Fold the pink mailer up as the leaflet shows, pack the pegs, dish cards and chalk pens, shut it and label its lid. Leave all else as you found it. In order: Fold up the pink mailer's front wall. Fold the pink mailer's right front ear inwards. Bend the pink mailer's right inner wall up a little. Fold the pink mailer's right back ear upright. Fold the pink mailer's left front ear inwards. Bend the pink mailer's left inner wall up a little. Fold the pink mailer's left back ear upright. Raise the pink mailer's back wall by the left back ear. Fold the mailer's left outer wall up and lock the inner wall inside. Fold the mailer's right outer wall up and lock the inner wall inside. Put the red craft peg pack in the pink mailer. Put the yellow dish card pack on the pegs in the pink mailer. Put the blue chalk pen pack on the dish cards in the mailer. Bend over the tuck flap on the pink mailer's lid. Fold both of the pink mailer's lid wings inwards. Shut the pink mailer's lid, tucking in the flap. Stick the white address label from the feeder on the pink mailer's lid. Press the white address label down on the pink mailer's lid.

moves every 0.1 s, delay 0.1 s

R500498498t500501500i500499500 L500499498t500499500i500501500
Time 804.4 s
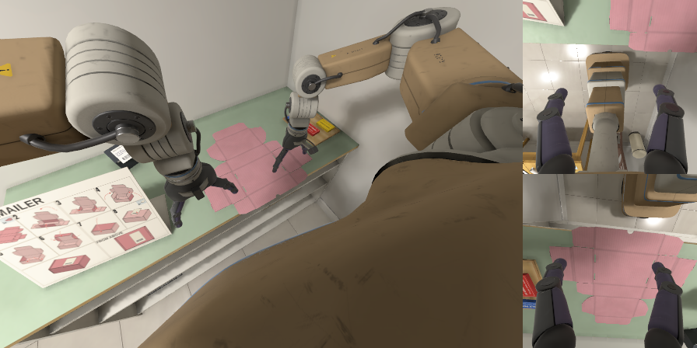C556 R528628355500600500418500443126t500426646i500574647e575533349 L468596296500600500582500557126t500575646i500426647e426514266 E465557

R493497502502500501500t500512500i500488500 L495500501502494499500t500488500i500512500e495498498
R483494507505499504500 L486501505506484498500e485493494
R475492510507498505500t500510499i500490499 L480502507508478498500t500489500i500511500e481491492
R474491510507498505500t500507499i500490499 L479502507508476497500t500493500i500511500e481491491
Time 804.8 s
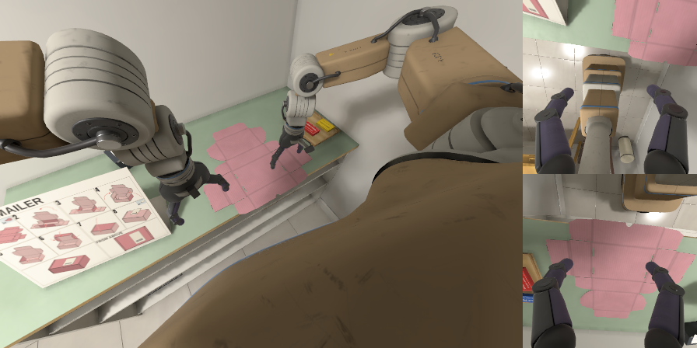C556 R523627357496600504419500442109t500437646i500562647e573533349 L464597298501600506572495570110t500563646i500437647e423513265 E465557

R476492510507499506500t500506500i500489500 L479502506508476496500t500494500i500511500e480495491
R476492511507499506500t500506500i500488500 L480502506508477496500t500495500i500511500
R476492511507498506500t500506500i500488500 L479503505508477496500t500494500i500511500
R475492510507498506500t500507500i500488500 L478503505508476495500t500493500i500511500
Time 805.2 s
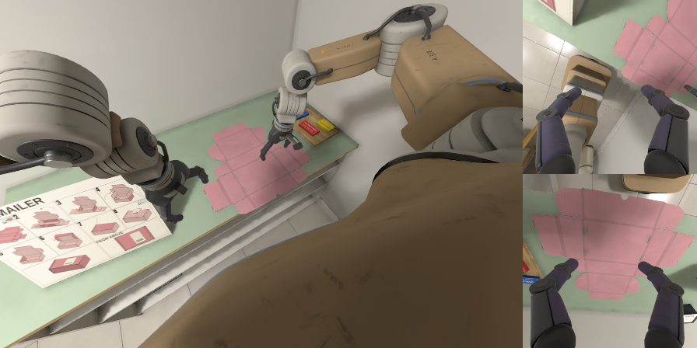C556 R511623364487598515420499440086t500446646i500548647e568532350 L454599303502598520538481591087t500555646i500451647e411512260 E465557

R475492510507498506500t500508500i500488500 L478502504507477495500t500492500i500511500
R475492511507498506500t500508500i500488500 L477502504507477495500t500492500i500512500
R475492511507499506500t500508500i500488500 L477503504507476494500t500492500i500512500
R476492510508499506500t500508500i500488500 L477503503507477494500t500492500i500512500
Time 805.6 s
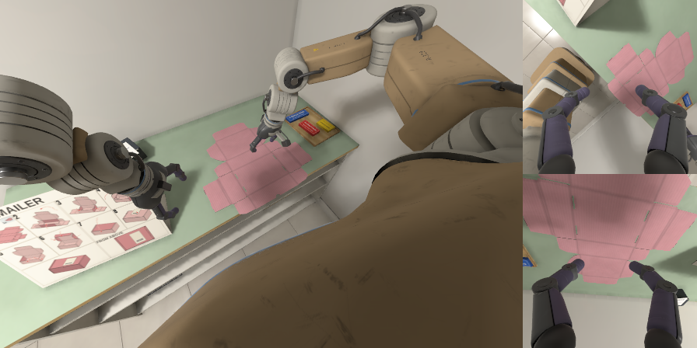C556 R500621369478595525422498438062t500455646i500534647e564533351 L444600306502595530502470595063t500545646i500465647e402516256 E465557

R475491511508498506500t500508500i500489500 L476503503507476494500t500493500i500512500
R475491511507498506500t500512500i500495500 L476503502507476494500t500489500i500506500
R475492510507498506500t500512500i500496500 L476503502507477494500t500488500i500505500
R475492510507499506500t500512500e487500501 L476503502507477493500t500488500
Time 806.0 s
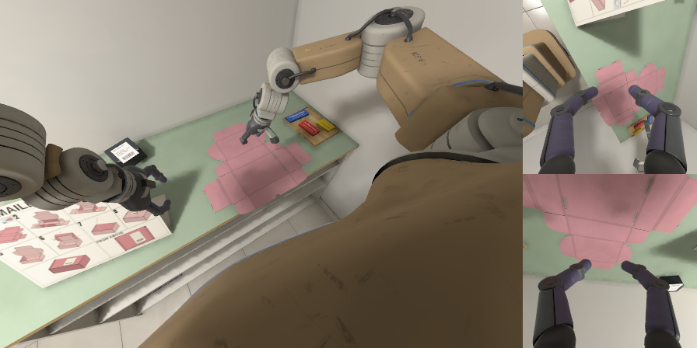C556 R489618375470589534424499435040t500468646i500525647e560534351 L434602308498592540465462586041t500533647i500475647e394520251 E465557

R476492511507499506500t500502500i500493499 L476503502507477492500t500497499i500507498
R475492511508498506500t500509497i500483494 L475503501507477492500t500490497i500517494
R475492510508498506500t500504499i500495499 L475503501507478493500t500495498i500506498
R476492510507499506500t500511498i500490497 L475504500507477493500t500489498i500510497
